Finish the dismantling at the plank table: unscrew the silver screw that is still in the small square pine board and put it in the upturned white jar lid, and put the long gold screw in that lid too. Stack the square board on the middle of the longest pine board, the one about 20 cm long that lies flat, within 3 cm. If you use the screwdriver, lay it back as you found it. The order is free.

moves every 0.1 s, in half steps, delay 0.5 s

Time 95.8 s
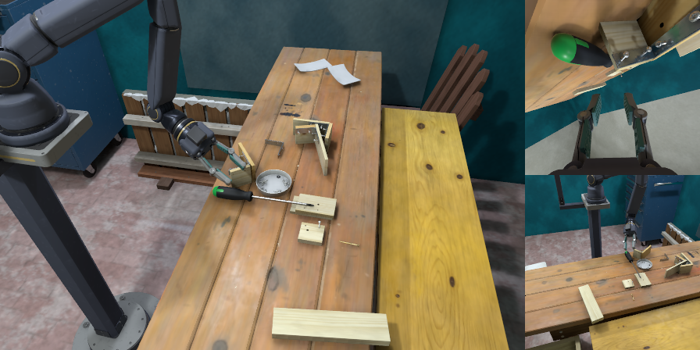C541 R478641419572545448568464564038e449542450

R525496488525528495500
R525498488524528493500
R525498488522528494500
R525498488522528494500
R524498489524528493500
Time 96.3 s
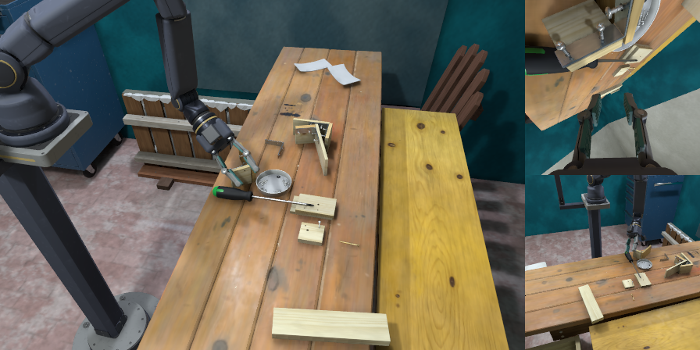C541 R486640415559554440580450533038e450536441

R523498487525528495500
R524498486525526495500
R524500486524526493500
R523500487524528493500
R522498485524528493500e501496458
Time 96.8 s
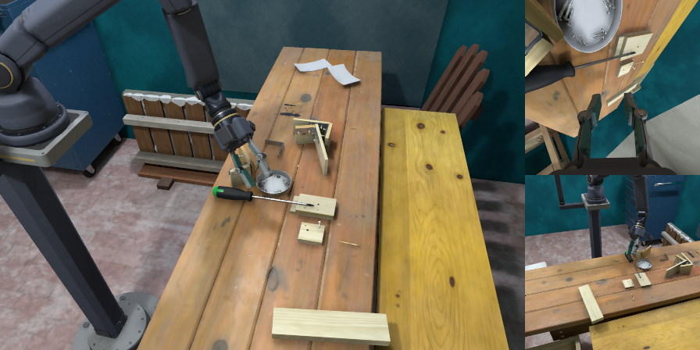C541 R493639412545565439581442498038e451531431

R522498485526526492500
R522500485525526491500
R522500485525528491500
R522500485526528492500
R522500485524526493500
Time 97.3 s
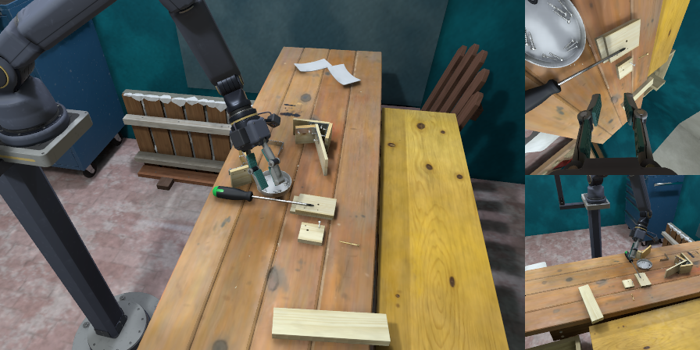C541 R499639408533576445572442463038e451529422

R521502484523526492500
R521502484525526491500
R520500486525526491500
R520500486525526491500
R519502485525526491500
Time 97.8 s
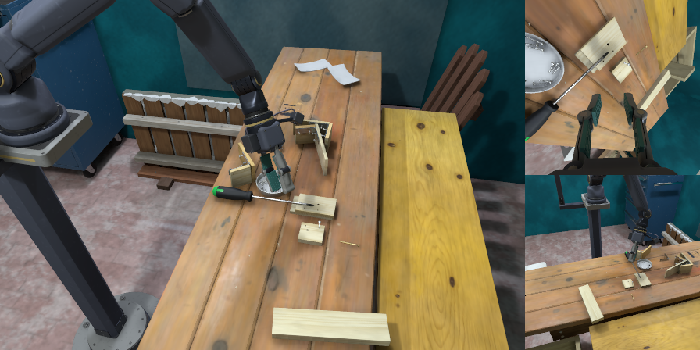C541 R505639404527586456554449433038e451529411

R519502485525526491500
R519502485524528489500
R519500485524526489500
R520500486524524489500
R518500487523524492500
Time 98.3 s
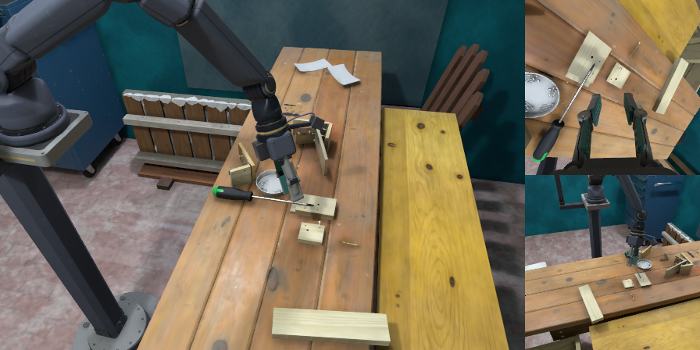C541 R511639400526592471530464412038e451530401

R516502488521524493500
R515502487518522492500
R513500490517518493500
R509500492512514493500e494508478
R506500494507508496500e496506484
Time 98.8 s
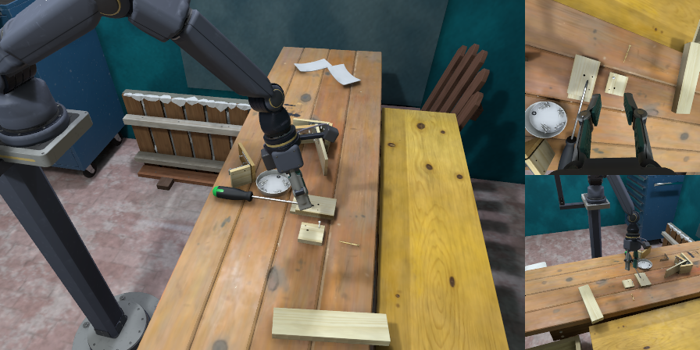C541 R516640396529594485503483401038e449532392

R502500499503504498500
hold
hold
hold
hold
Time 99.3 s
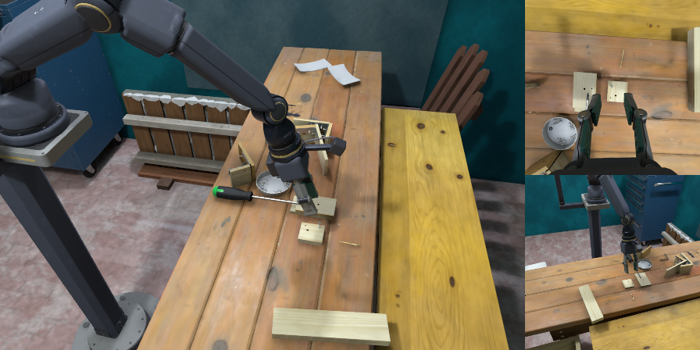C541 R519640393534594494485499401038e448535385

R503510501500500500484
R507522500
R513538499
R518552499500498500500
R516552500
R513542499500500500500
R511526498
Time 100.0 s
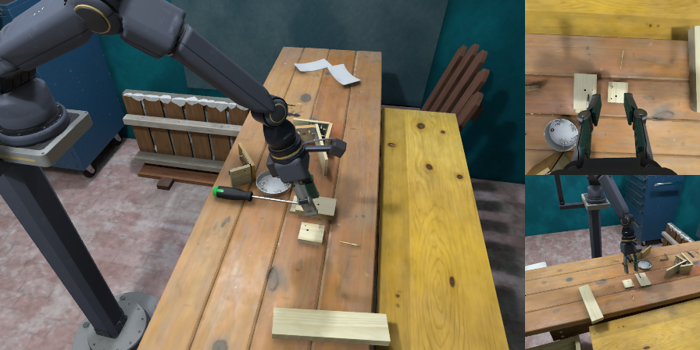C541 R520641393534594494484500401038e448535385

R504514500
hold
hold
hold
R502500499500500500478
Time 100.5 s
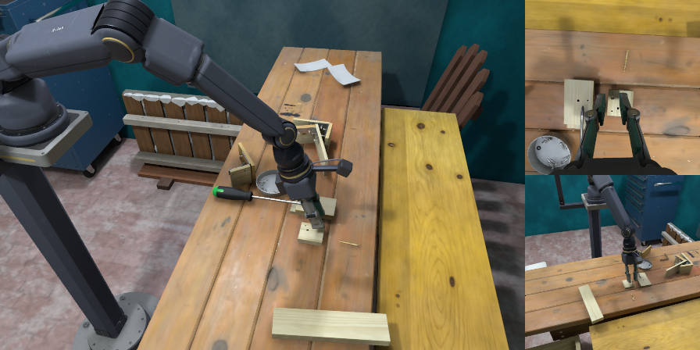C541 R524653393534594495484500401021e453547385

hold
R500500500
hold
hold
hold
hold
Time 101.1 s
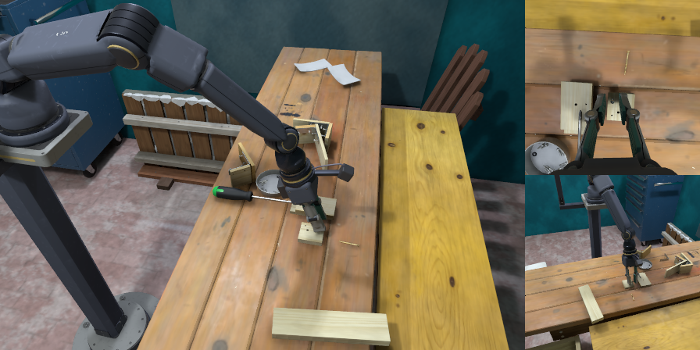C541 R525655392534594494484500401022e453548385

hold
hold
hold
hold
hold
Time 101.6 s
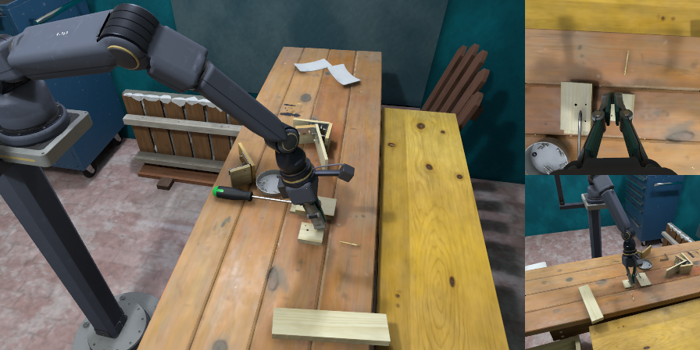C541 R525655392534594495484500401005e453548385

R500496500
R500490500
R500478500
R500466500
R500470500
R499480498
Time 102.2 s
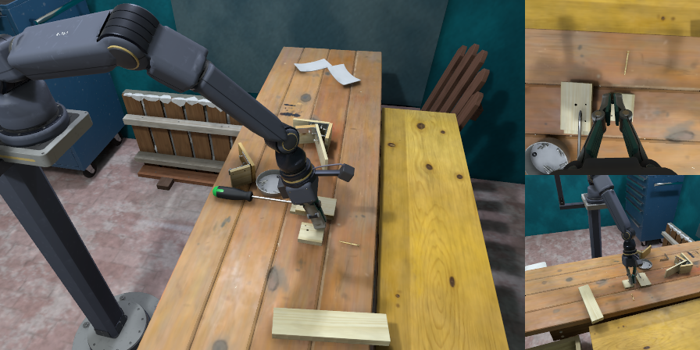C541 R525655392534594495484500401005e453548385

R500490500
hold
R500500500
hold
R500498500
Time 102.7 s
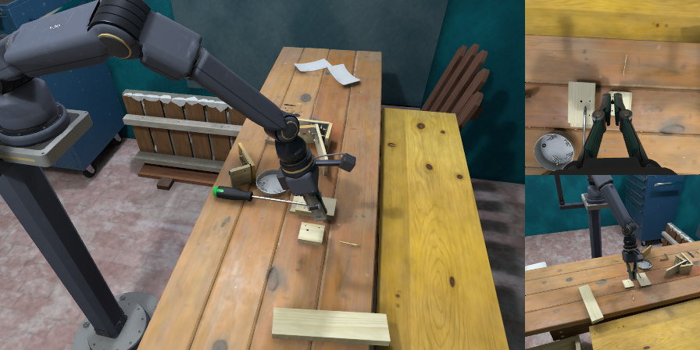C541 R525648392534594494484500401005e452544385

R496492505
R488484511
R475482533
R460484555e494456538
R451486572e495452556
R446490579
R446494582
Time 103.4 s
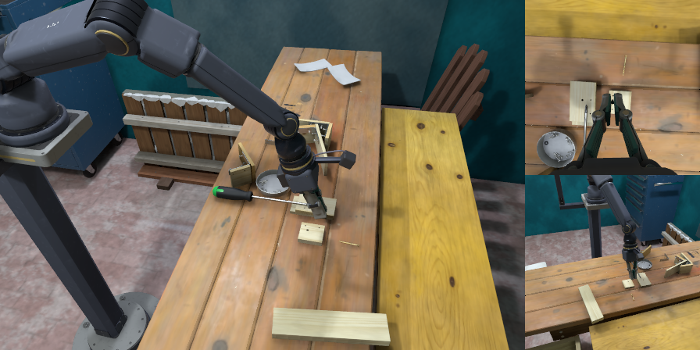C541 R524646393534594495484500401005e451542385

R446496582
R447496581
R449496575
R458500563
R470504547
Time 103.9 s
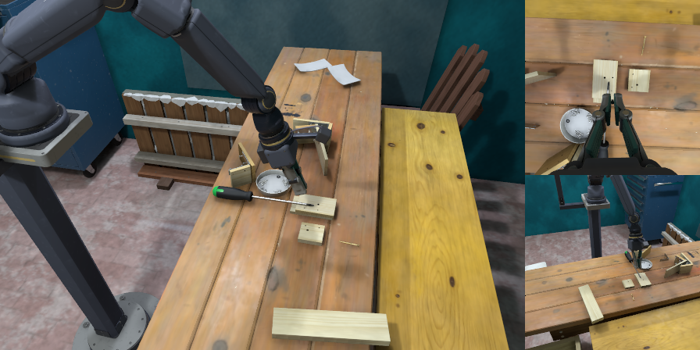C541 R513642408534594494484500401005e450530398

R480506530
R488506516
hold
hold
R500500500
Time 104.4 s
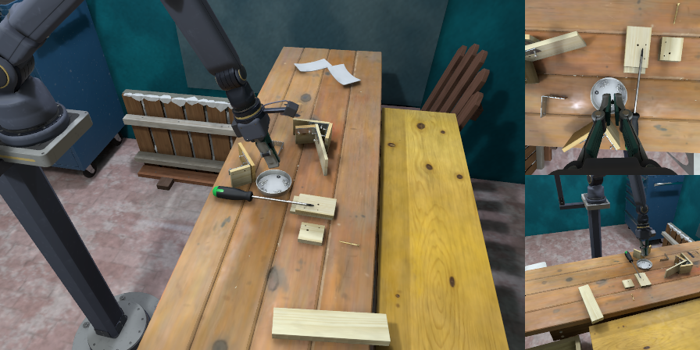C541 R500641429534594494484500401005e446522423

hold
hold
R503508501e506508499
R506520499
R514540497
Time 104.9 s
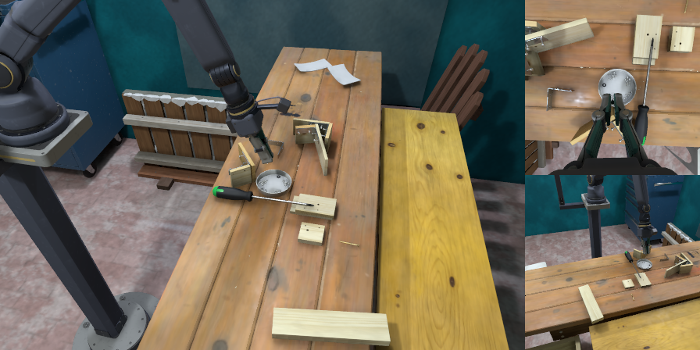C541 R497642434534594494484500401005e445522430

R520552498
R520550498
R515540498
R509524499
R504512500500500500510
R503504501500500500508
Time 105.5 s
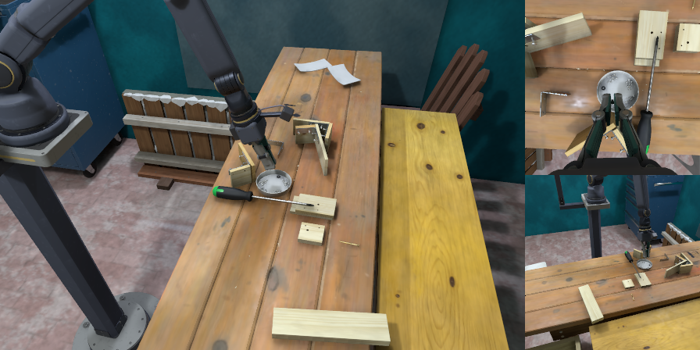C541 R499649433533594494484500401005e448526432

hold
hold
hold
hold
hold
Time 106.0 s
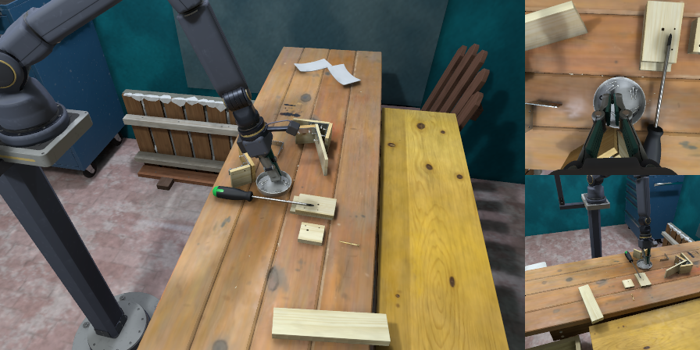C541 R502657433534594494484500401005e451535437

hold
hold
hold
hold
hold
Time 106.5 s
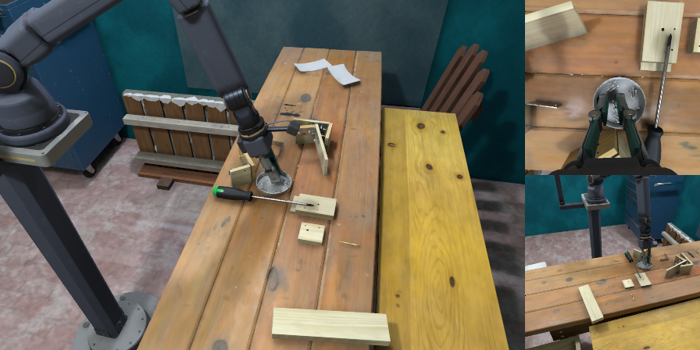C541 R502657433534594494484500401014e451535437

R498490501
R496474500500502500500
R495452496500504500500
R498440489500506500506
R516452468499506498500
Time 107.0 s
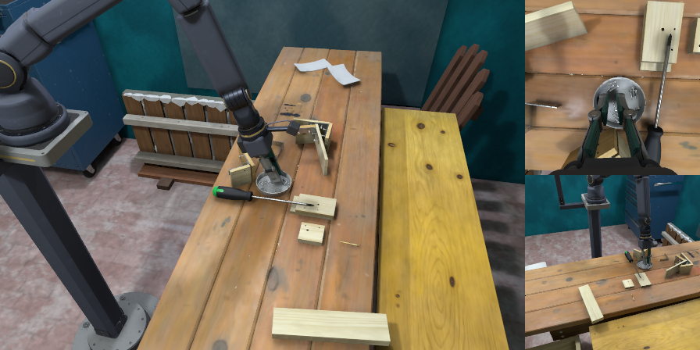C541 R502657433534594494484500401014e451535437

R535474445499506498500
R550490430500506500500
R557496423502506499500
R558498421502508499500
R558500421499508498500
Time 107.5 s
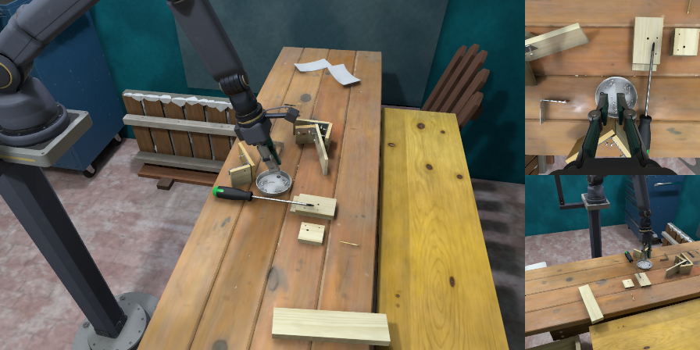C541 R502646431534594493481500402014e449527428

R558500421499506498500e507542427
R558498421499506498500
R556498422499506498500
R553500428499506498500
R546504439
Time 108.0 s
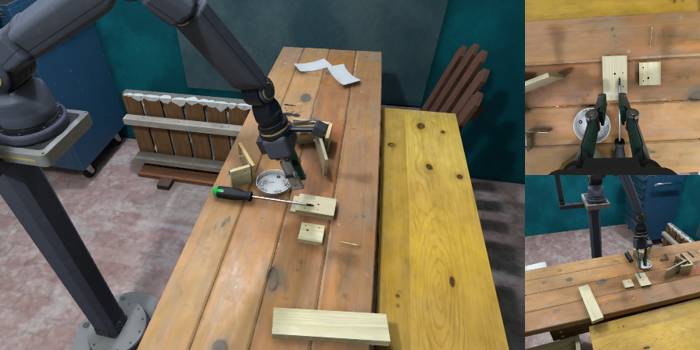C541 R516643411534594491474500404020e452530405

R534508455499502498500
R521506472
R511504487499502498500
R504502495
hold
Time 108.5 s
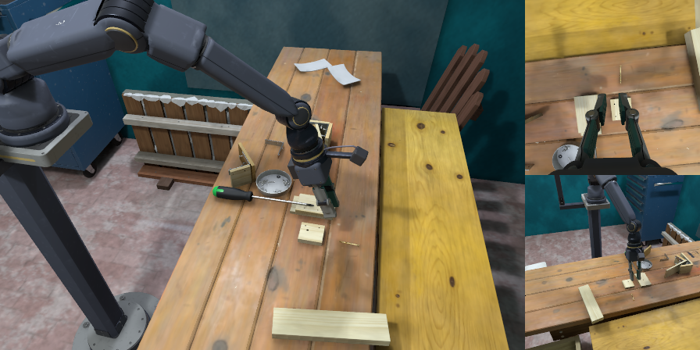C541 R531643390534593488468500405020e453543388

hold
hold
hold
R504508500
R508518498
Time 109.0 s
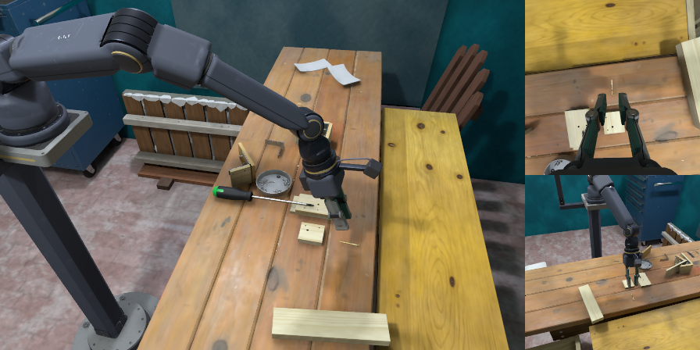C541 R535645384534593488467500406020e454550386

R514534497
R519548496
R518550495502498499500
R518542495
R514530497
R508522498
R503512498
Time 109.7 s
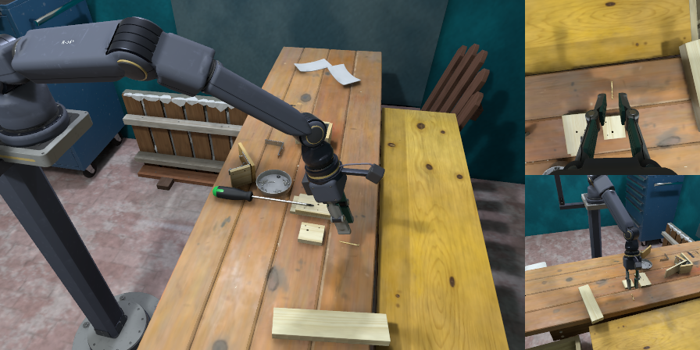C541 R537649384534593488467500406020e455554386

R502506499
hold
hold
R500502500500500500480
hold
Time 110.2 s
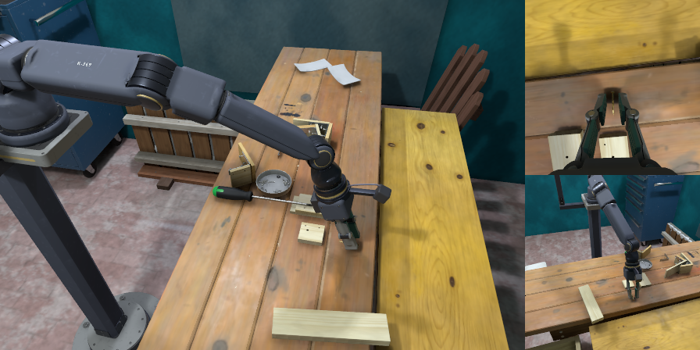C541 R541659383534593489468500405020e457568388

hold
hold
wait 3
R500502500
hold
hold
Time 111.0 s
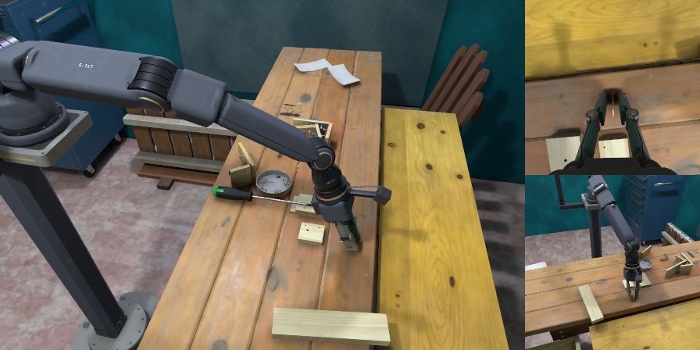C541 R541660382535593488468500405019e457568388

hold
hold
R498490501
R496472500
R492444502499498503500
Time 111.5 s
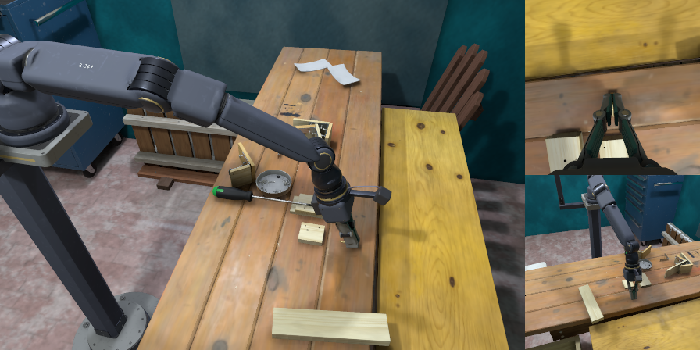C541 R541660383535593489468500405002e457568388

R483428510499496503500e487432485
R469438527501496502500
R454458545501496502500
R441478562501496502500
R431492572502496503500
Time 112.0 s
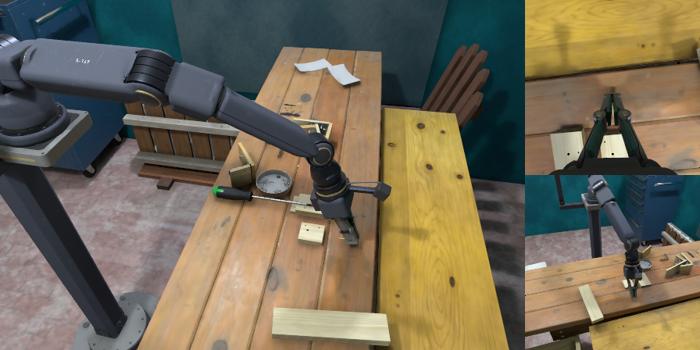C541 R540655383534593488468500405002e457565387

R428498576500496504500
R427500578500496504500
R426500577502496503500e490452559
R426498577502496503500e487456563
R428498576499496503500e488460571
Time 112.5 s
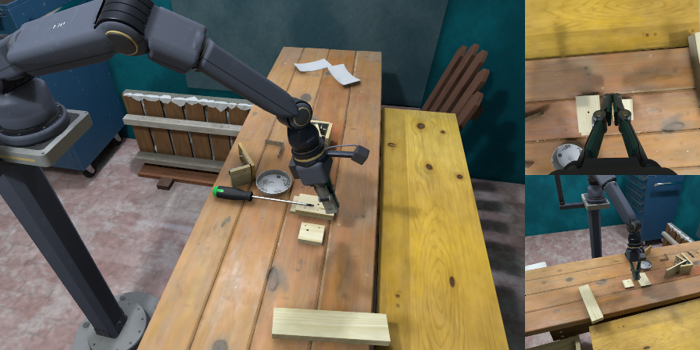C541 R528643394534594490472500404002e453544388

R433500573499496503500e486468577
R444504560
R457508545501498502500
R473508529
R486504515
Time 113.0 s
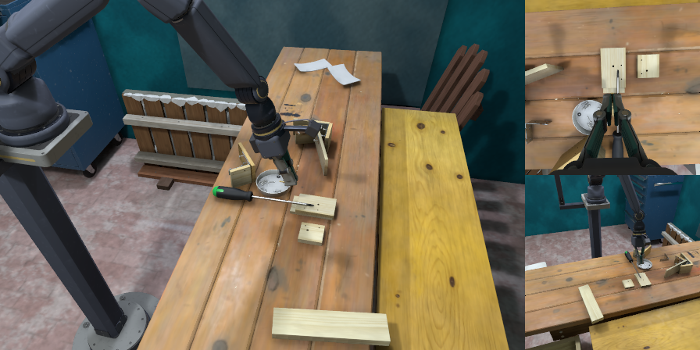C541 R508642416532594492475500403002e450528404

R494502506
hold
hold
R503510501
R504522500
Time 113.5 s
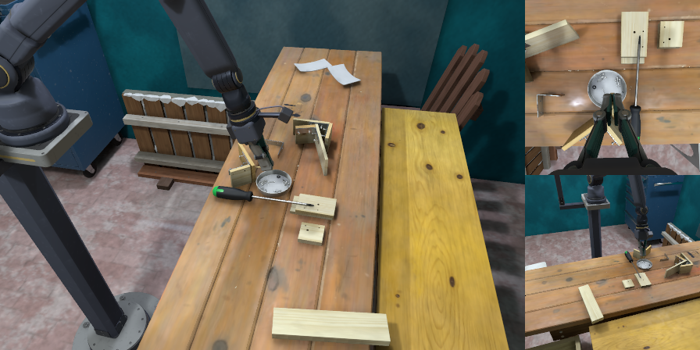C541 R496644429531595493477500403002e447523422

R511540498
R514554501
R513550499
R512538498
R509524499
R504512500500500500510
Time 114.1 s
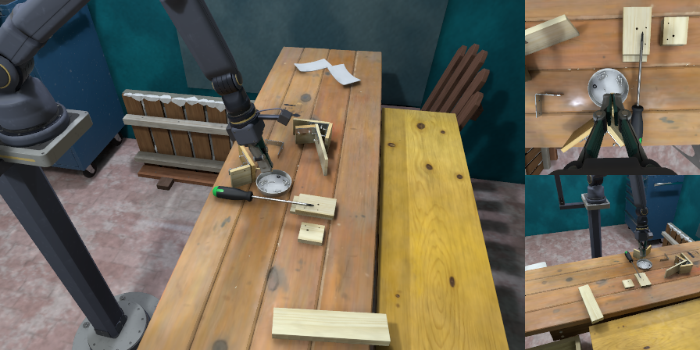C541 R497646429531595493478500403002e448524425

R502504499500500500508
R500502500
hold
hold
hold
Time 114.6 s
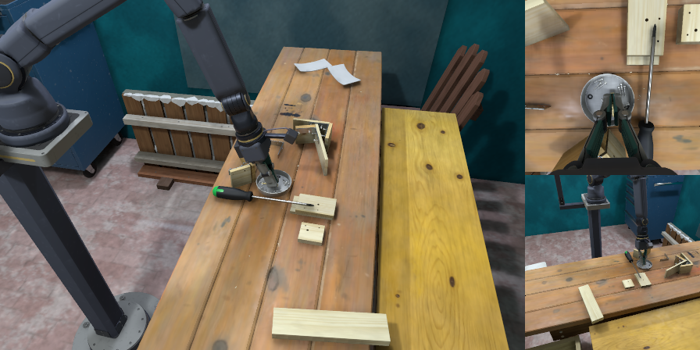C541 R500658429531595493478500403002e453535433

hold
hold
hold
R498488501
R497472499
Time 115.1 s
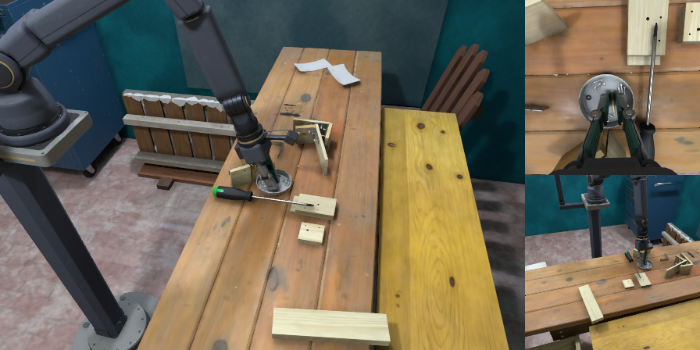C541 R500659429531595493477500403014e453536433

R494448497
R495432491499500498540
R508442466498502497540
R524464438499502498540
R536482417501502497540
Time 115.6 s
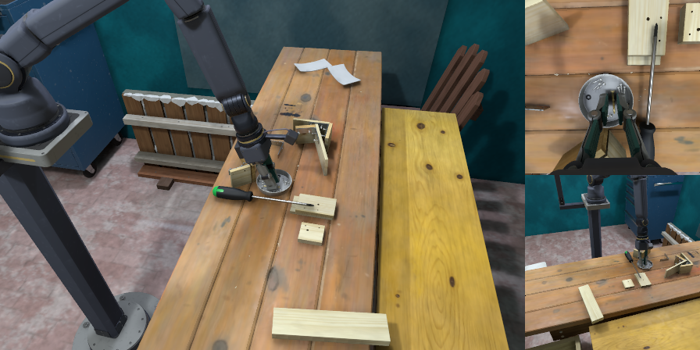C541 R500657429531595493478500403014e453535432

R540492405500502496540
R540496405500502496540
R541496410498502497536e498524409
R534502423e497526423
R526504441
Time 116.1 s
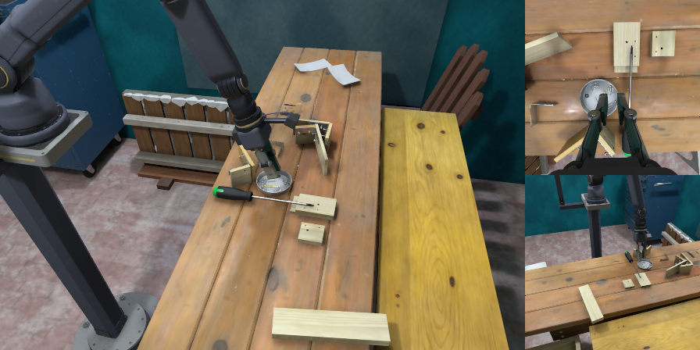C541 R501644421532594492477500403018e448524417

R516506463501500497500
R508504482
R505502493
hold
R500500500
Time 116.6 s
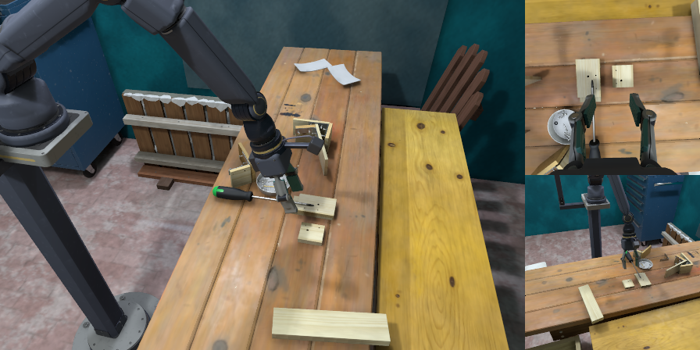C541 R512642397535593491475500403060e448529393

hold
hold
R503508498
R508520498
R516540496
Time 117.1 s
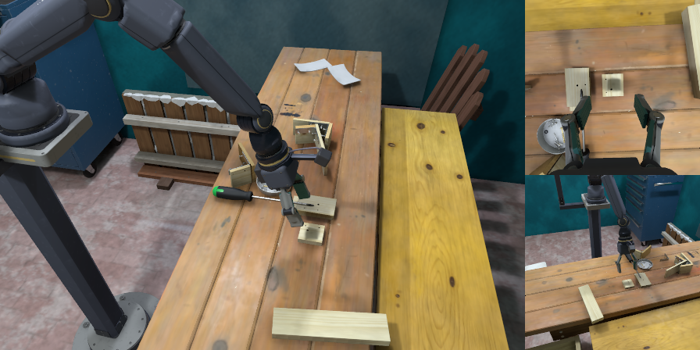C541 R514643391536593491475500403070e448532389

R522556494
R523558496
R520550495
R511532496
R506516499
hold
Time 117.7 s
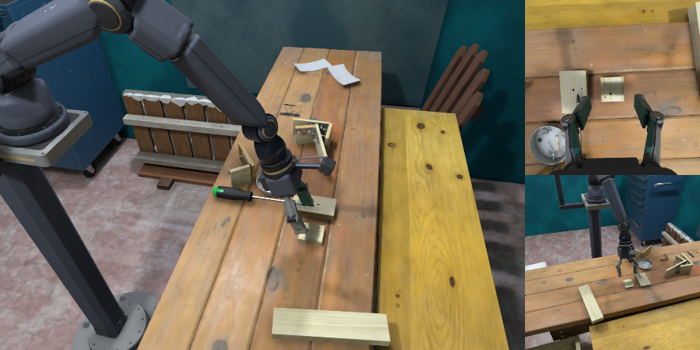C541 R517650390536593491475500403070e450536389

hold
R500500500500500500469
R500500500
hold
hold
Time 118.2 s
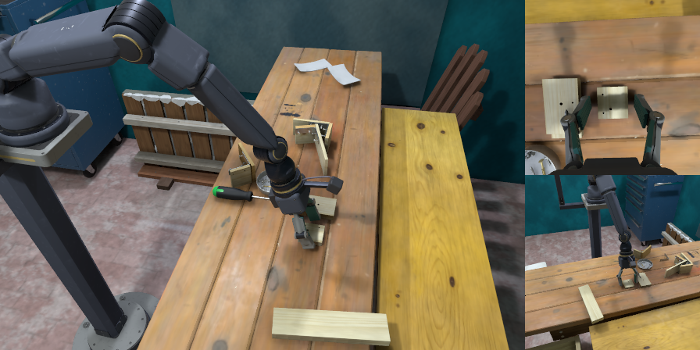C541 R520660390536593491475500403070e455547389

hold
hold
hold
hold
hold
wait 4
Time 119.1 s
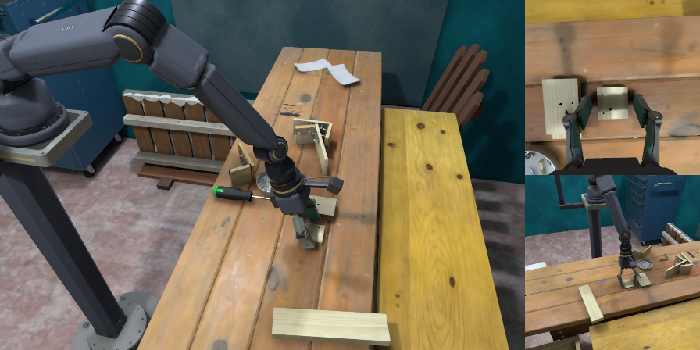C541 R520660390536593491475500403064e455548389

hold
R498488501
R496474500500498500500
R493452500
R489434497500496500500e474450478
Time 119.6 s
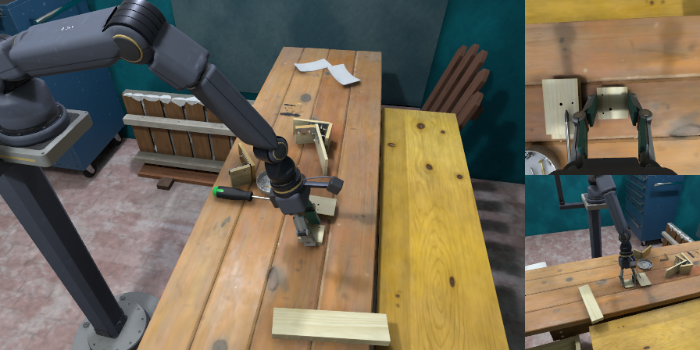C541 R520660390536593491475500403048e455548389

R492440482500494500500e468462461
R497458455500494500500
R504476431500494500500
R508492413500494500500
R508500405500492500500
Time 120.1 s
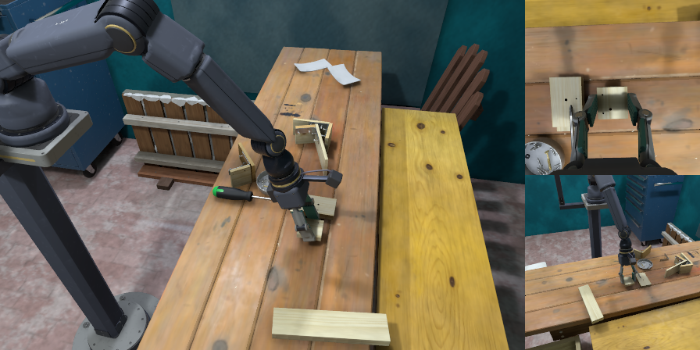C541 R519654390536593491476500403048e453542388

R510500404500492500500
R510498404500494500500
R508500405500494500500
R507500408499492498500
R509502414499494498500
